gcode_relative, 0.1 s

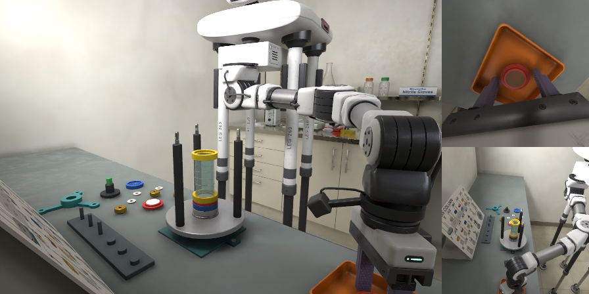R 707 467 20, 1 0 -100, -89 -45 0, 68. Base. Camera 1075 450 302, -82 -53 -20, -54 84 0

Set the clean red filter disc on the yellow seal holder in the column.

G91 G1 X-0.1 Y0.0 Z7.4
